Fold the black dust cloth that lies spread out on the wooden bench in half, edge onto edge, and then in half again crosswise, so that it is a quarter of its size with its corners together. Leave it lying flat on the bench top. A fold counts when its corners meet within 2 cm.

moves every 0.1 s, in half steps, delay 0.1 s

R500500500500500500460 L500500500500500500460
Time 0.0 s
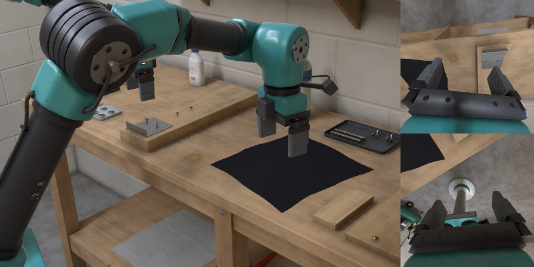C525 R534623489500600501545501411094 L452630589500600501455499589094

R508510512500490500460 L518508503500508500460
R519526530500474500460 L545522506500522500460
R531542554500458500460 L578536510500536500460
R542550571500446500460 L602542512500546500460
R547556579500444500461 L615546513500550500462
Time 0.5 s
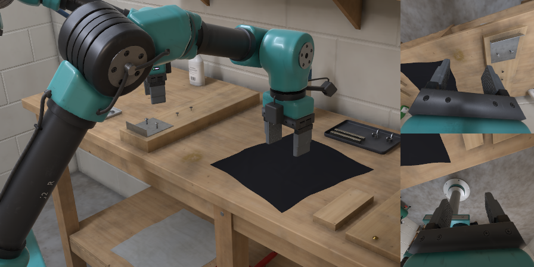C525 R539630498500600501565501424063 L465635590500600500474500597061

R547556581500444500500 L617546512500550500500
R549558582500444500500 L619546512501548498500
R549556582500444500500 L618546514501548498500
R549556582500442500500 L618546514501550498500
R547558579500440500500 L617548513498552499500
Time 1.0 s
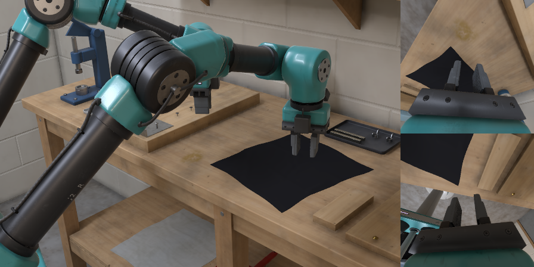C525 R552645520499600500595501468029 L497648594500600501521500598028

R546560577501438498500 L613550512498554499500
R541560573501436498500 L605552511501556498500
R535558560500436500500 L588550509501556498500
R529556549500436500500 L572550507501556498500
R520548533502442501500 L549542505501550498500
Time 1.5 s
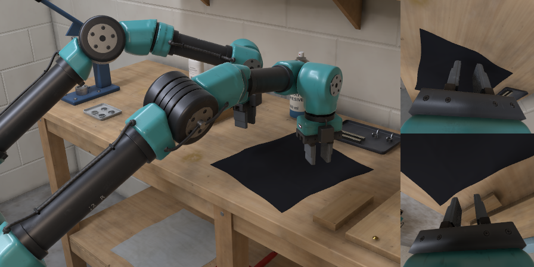C525 R564661540500600499596501527029 L525662598500600500567501574028

R511534517502454501500 L525532503501540498500
R506520507500470500500 L510520502500524500500
R501508503 L502508501500510500500
R500500500501498498500
hold
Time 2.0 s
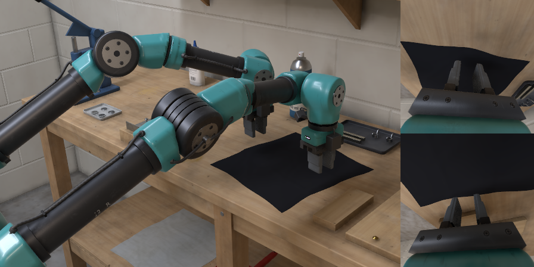C525 R566668543500600500584500555029 L530668598500600500584500554028

R500500500500500500500
hold
hold
R500514500 L501514503
R500538500 L500536506
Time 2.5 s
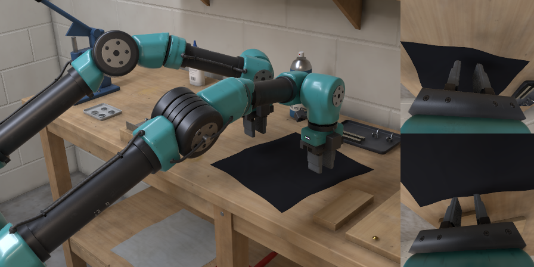C525 R566668543500600500584500555029 L530668598500600500584500555028

R501552503 L498548506
R501548503 L499544504
R500542500 L499540502
R501534498500500500487 L500536500500500500488
R500522500 L499524502
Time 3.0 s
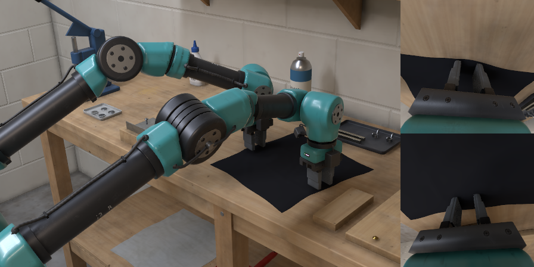C525 R566680544500600500584500555028 L529680599500600500584500555028

R499518502500500500490 L499510502500500500474
R499518502499500502492
R500518500497500501492 L500510500
hold
R498518499
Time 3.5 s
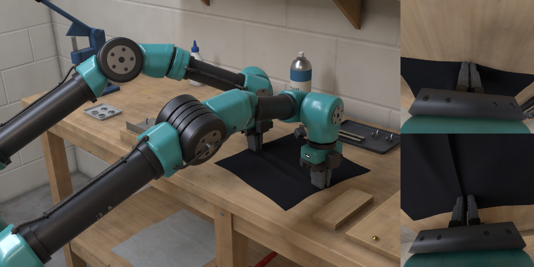C525 R566680544500600500584500555007 L530681599500600500584500555002

L499508502
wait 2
R494486498 L496482499
R489454494 L491454497
R478424483500500500494 L478428485
R467418475 L465420474
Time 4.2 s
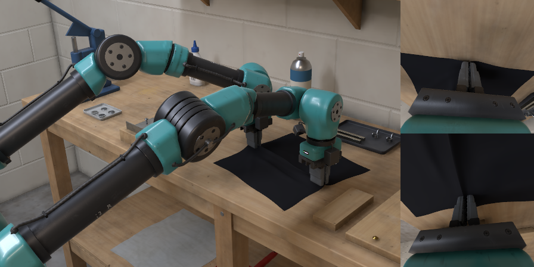C525 R565676543500600500584500555006 L528676599500600500584500555002

R452418467 L452418467
R449432466 L450432469
R472462479 L471464481
L491492495
hold
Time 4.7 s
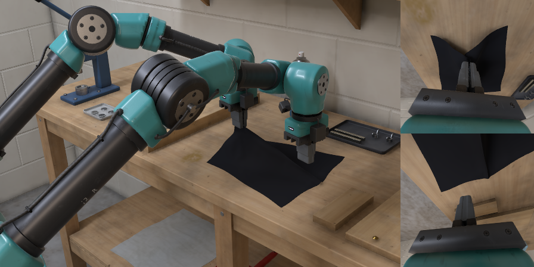C525 R555657536500600500584500555000 L518658592500600500584500555002

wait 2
R500500500 L500500500
hold
R501502503500500500529
R508512512500494500500
R514526525500490500500
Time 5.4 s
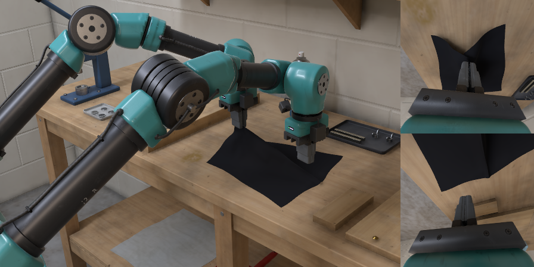C525 R555658536500600500584500555004 L518658592500600500584500555002

R524538539500486500500
R529546547500482500500
R528556545500480500500
R523558536501480498500
R514556525501484498500
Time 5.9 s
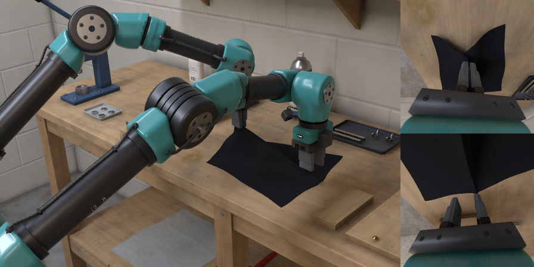C525 R561668546499600500575501566029 L518658592500600500584500555002

R507548511500490500500
R503538503
R501532503500498500490
R499516502
R497512501500500500490
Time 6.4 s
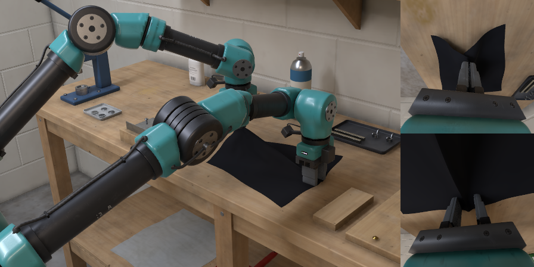C525 R563680550500600500569500573028 L518658592500600500584500555002

R498512499500500500490
R498512499500500500491
R498512499499500502495
R498512499499500502495
hold
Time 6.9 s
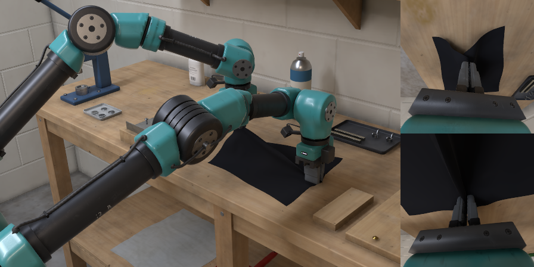C525 R563680550500600501569500573003 L518658592500600500584500555002

hold
R501512498
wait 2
R500512500498500499500
hold
R498496495500504500500 L499496502
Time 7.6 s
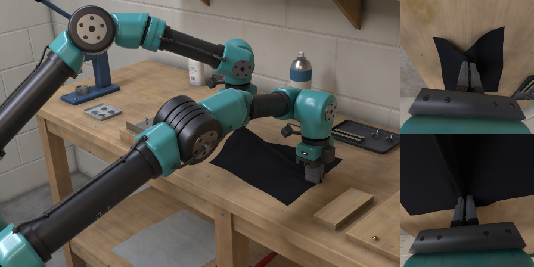C525 R563680550500600500569500573003 L518658592500600500584500555002

R493470489500508500500 L500490506
R486440480498512499500 L496480505
R473424469498514499500 L489476500
R461420460500514500500 L481472493
R455422455500514500500 L474472484
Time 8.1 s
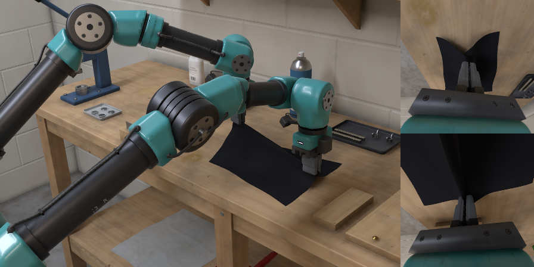C525 R560669545500600500574500567003 L517655592500600500584500555002

R447428453500512500500 L467472475
R442432451500512500500 L461472468
R440438450500510500500 L455474466
R437444447499508502500 L451474460
R435450446499506502500 L446472455
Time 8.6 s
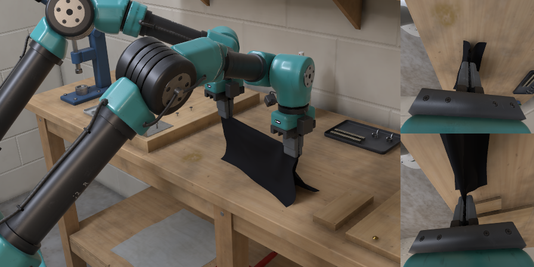C525 R545650532501600500582499558003 L507647586500600500584500555002

R434456443500504500500 L439470452
R437464445500502500500 L437472451
R447474453 L445478458
R461484468 L460484470
R483494487 L483494487
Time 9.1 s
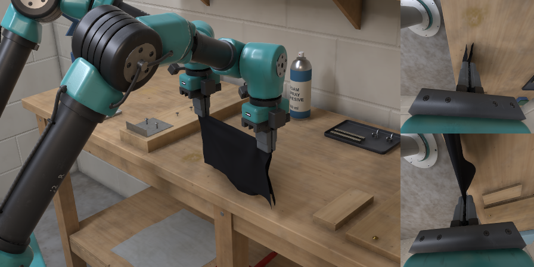C525 R528639517501600500584499555003 L492640573500600500584500554002

hold
hold
hold
hold
hold
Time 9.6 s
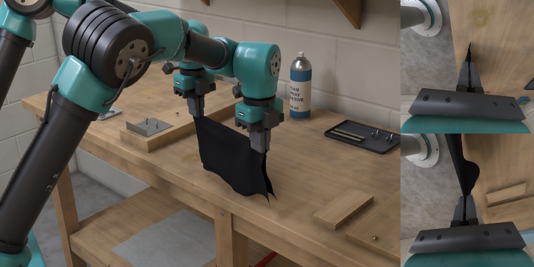C525 R526639516500600500583500555003 L490640571500600500584500555002

hold
hold
hold
hold
hold
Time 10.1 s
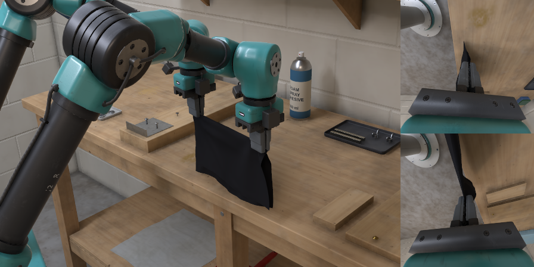C525 R526639516500600500583500555003 L490640571500600500584500555002

hold
hold
hold
hold
R501500498
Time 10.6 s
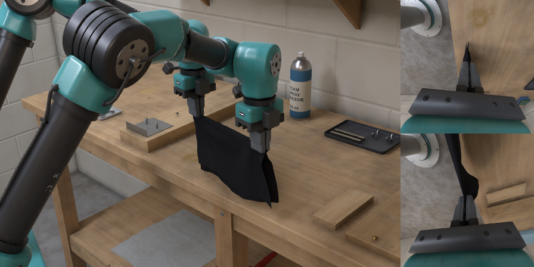C525 R526639516500600500583500555003 L490640571500600500584500555002

hold
hold
hold
hold
hold
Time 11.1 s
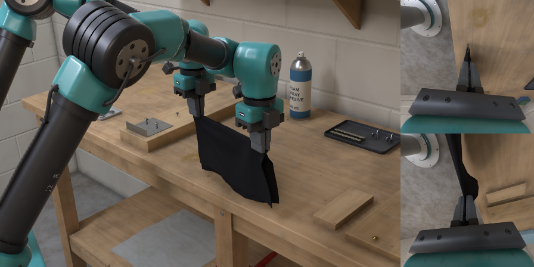C525 R526639516500600500583500555003 L490640571500600500584500555002

hold
hold
hold
hold
hold
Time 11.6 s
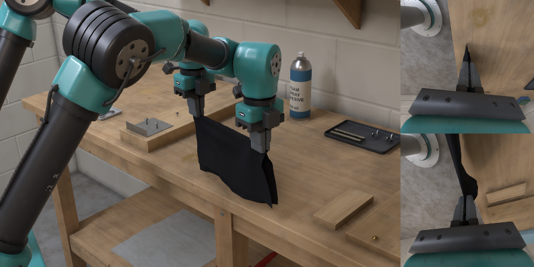C525 R526639516500600500583500555003 L490640571500600500584500555002

hold
R503500499491500495500
R503500497485500490500
R501500496481502487500
R501498496481502487500
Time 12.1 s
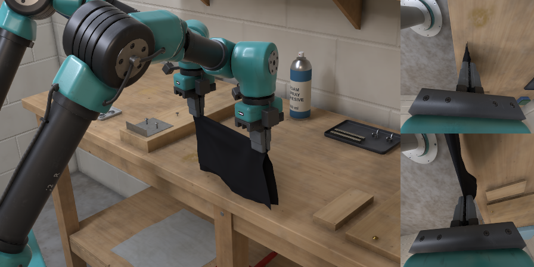C525 R526639515504600494583500555003 L490640571500600500584500555002

hold
R503500499496500499500
hold
hold
hold
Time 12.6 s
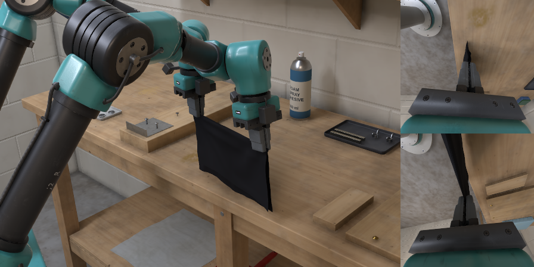C525 R526639515509598485584500554003 L490640571500600500584500555002

hold
hold
hold
hold
hold
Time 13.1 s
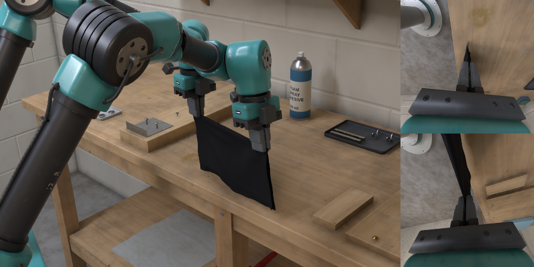C525 R526639515509598485584500554003 L490640571500600500584500555002

hold
hold
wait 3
R517516511499500502500 L517514513499500502500
R538534525497500503500 L537534527499500504500
R553556535495500507500 L554556539495500507500
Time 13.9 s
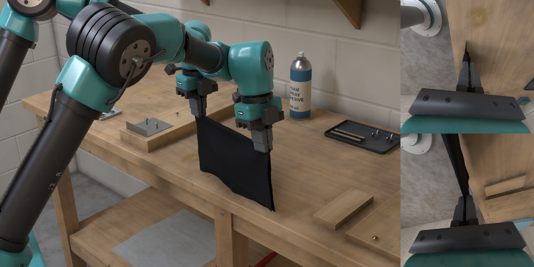C525 R529641517509598485584501555003 L492642573499600499584501554002

R560564539495500509500 L559564543495500509500
R568576542495500509500 L564574545495498509500
R565576543495500509500 L564576545495500507500
R565576543495500509500 L564576545495500509500
R565572543495500507500 L562574544495500509500
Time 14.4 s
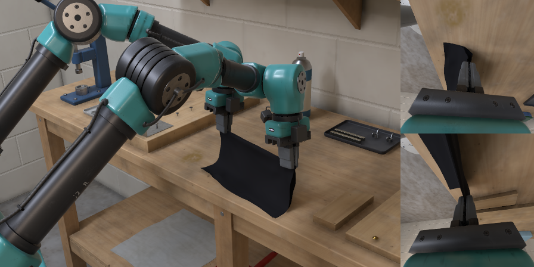C525 R545659528501598480583511554003 L509660584492599494583510554002

R560564539495500507500 L557566541495500507500
R553556535495500507500 L551556536497500508500
R543542527497500503500 L543542529
R533530521497500501520 L532528523499500502520
R517512511 L516512514
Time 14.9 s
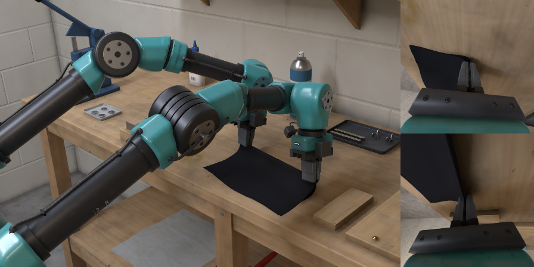C525 R559673538495597476583517554003 L523674593486599491583517554002

L504504506
R500496500
hold
hold
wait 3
R494482500503506499511 L503482499500506500510
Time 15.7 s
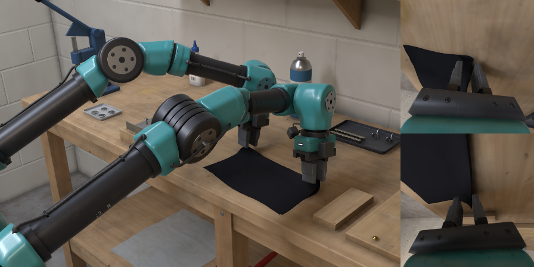C525 R561674538495597476583517554023 L524675595486599490582517554022

R485466501508516496500 L505464498499516497500
R471460498518534492500 L510458491500534496500
R455464494524550488500 L510466485498550493500
R440468490528558487500 L513472475498558493500
R427476490528558487500 L516476470498560493500
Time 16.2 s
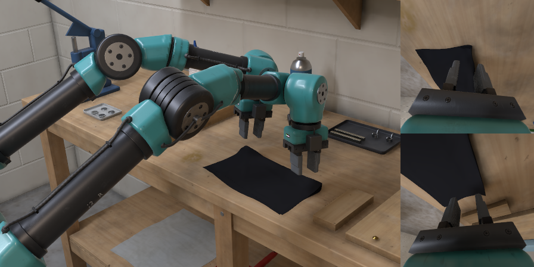C525 R553666538498600491596505528034 L526666592487599494595514527032

R423482489528558489500 L516484461499558491500
R419488493528558489500 L518488458499558491500
R420496496528558489500 L523494451498558493500
R421500501528556489500 L525500450498556493500
R435502504523548489500 L523502455500548494500
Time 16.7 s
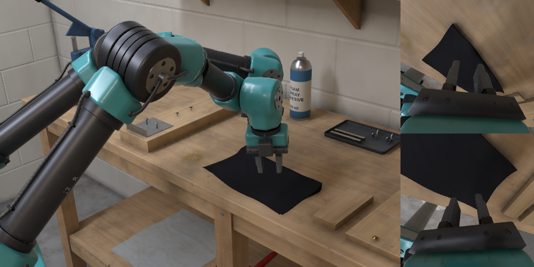C525 R532662536511598516596493473034 L531663580492600498596507471032

R450504509521540491500 L518504462500540494500
R458506510518538492500 L518506464500538496500
R462506511517536494500 L518506468500534496500
R467508513515532495500 L518506468500532496500
R474508514515530495500 L515506471500530496500
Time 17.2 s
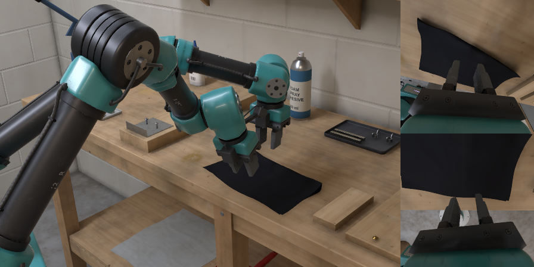C525 R519663538527593525579494439034 L537664570496600501578503438032

R475508514515530493500 L514508473498528495500
R477508515515532493500 L517508472498530495500
R480508518515532493500 L516508474499530497500
R487506512512522496500 L511504481501522498500
R496502505 L505502493
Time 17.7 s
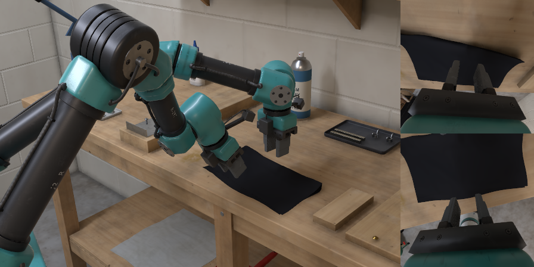C525 R512666542541587528558499419034 L541666563499600500558500419032

hold
hold
R500500500
hold
R500500500500500500493 L500502500
R506510502505500493500 L501516503
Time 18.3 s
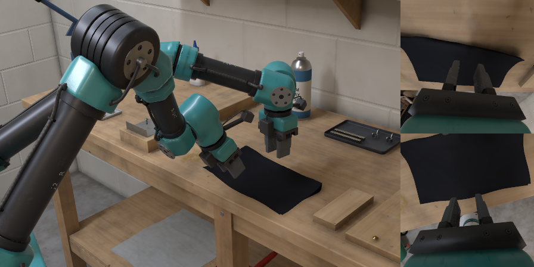C525 R512666543541587528557500418032 L541666563500600500557500418032

R512524507509500486500 L502534505
R516532508510500485500 L502544505
R515534506513500483500 L500544504
R511540504513500481500 L501544503
R505538504511500487500 L502542501
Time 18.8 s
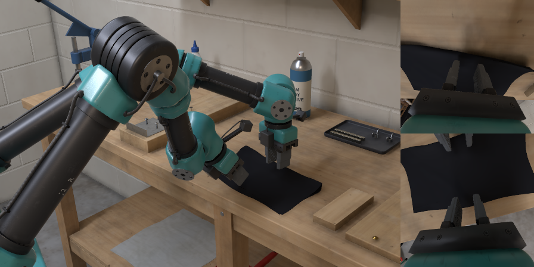C525 R516673544552578535556500417027 L542676564500600500557500418032

R501534503506498496493 L501534503500500500490
R500522500 L499520502
R499514497499500502490 L498514499500500500490
R501514498497500501500 L499512497500500500490
R503514499497500501493 L500512500499500502490
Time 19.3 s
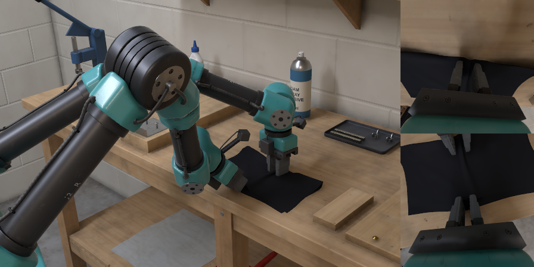C525 R516677545555574539556501417014 L542680564501600501557500418017

R503514499498500499493 L500514500497500501493
R501514498 L498514499497500501494
R501514498496500500495
L500514500
R503514499
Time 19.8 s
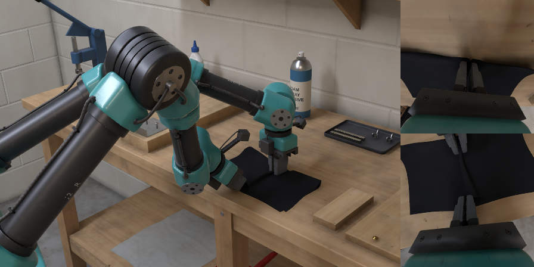C525 R516677544556574539556501417002 L542680564501600500557500418008

R502514501
hold
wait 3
R503488499 L501486498
R503460497 L501458496
R504430495 L504430495
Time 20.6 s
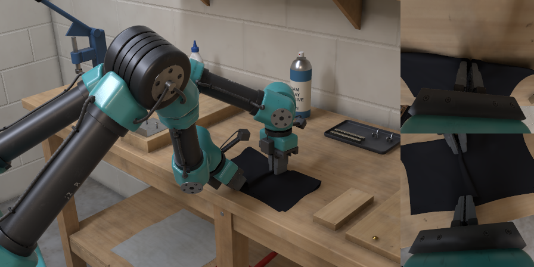C525 R516676544555574538557500418002 L542680564500600500557500418007

R507418494 L507418492
R509414488 L509416486500502500500
R513416483 L513416483
R514418480 L513418481
R517420478 L517422477
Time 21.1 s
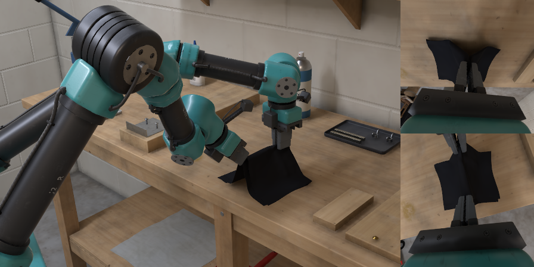C525 R518655542555574538557500418002 L544658561500600500556500417007

R517434477 L517436477
R515450478 L517450478
R509472488 L509472488
hold
hold
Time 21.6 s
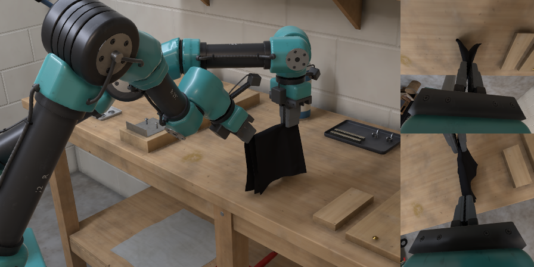C525 R522639536555574538557500418002 L548643556500600500556500417007

hold
hold
hold
hold
hold
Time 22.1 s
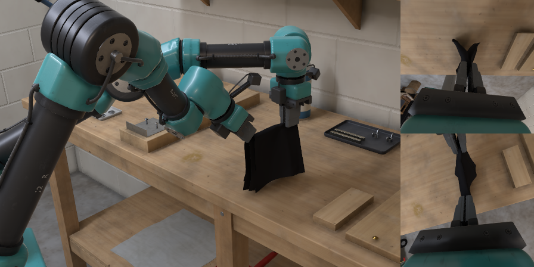C525 R522639536555574538557500418002 L548643556500600500556500417007

hold
hold
hold
hold
hold
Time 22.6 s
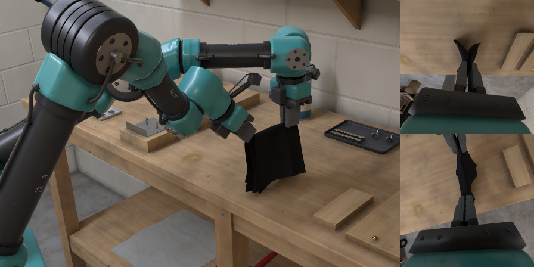C525 R522639536555574538557500418002 L548643556500600500556500417007

hold
hold
hold
hold
hold
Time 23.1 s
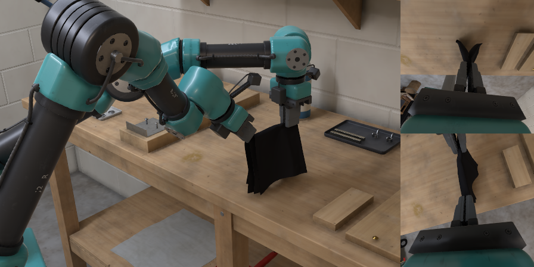C525 R522639536555574538557500418002 L548643556500600500556500417007

hold
hold
hold
hold
hold
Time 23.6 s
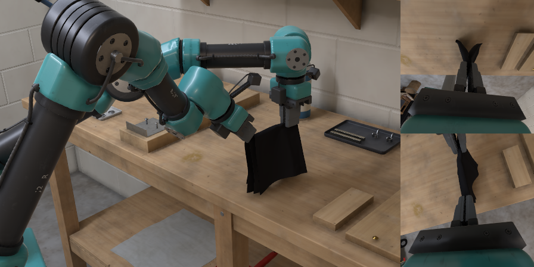C525 R522639536555574538557500418002 L548643556500600500556500417007

hold
hold
hold
hold
hold
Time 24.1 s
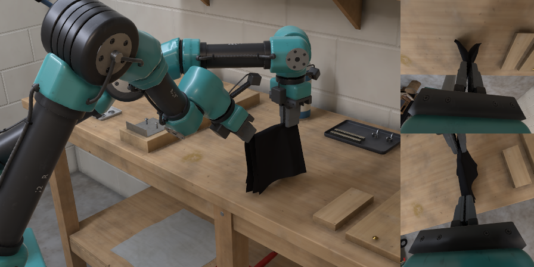C525 R522639536555574538557500418002 L548643556500600500556500417007

hold
hold
hold
hold
hold
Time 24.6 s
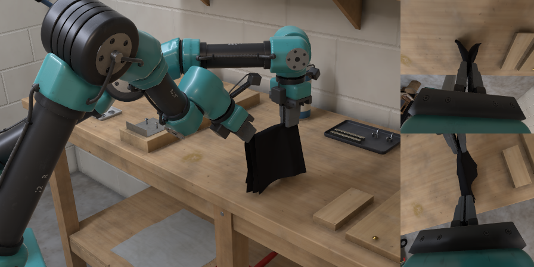C525 R522639536555574538557500418002 L548643556500600500556500417007

hold
L502498501508500490500
L504498501514500480500
L502496501515500476500
R500500500 L500498500514500480500
L500496500509500486500
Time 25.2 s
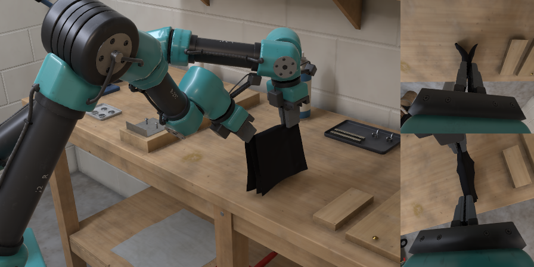C525 R522639536555574538557500418002 L549642556513599509556500417007

hold
hold
hold
hold
hold
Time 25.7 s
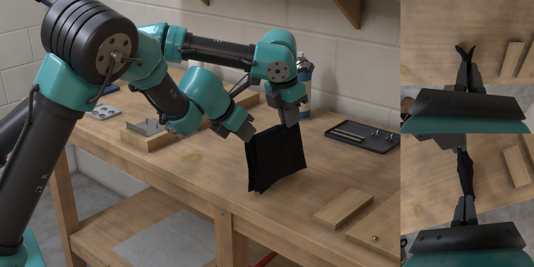C525 R522639536555574538557500418002 L549642556517598512556500417007

hold
hold
hold
hold
hold
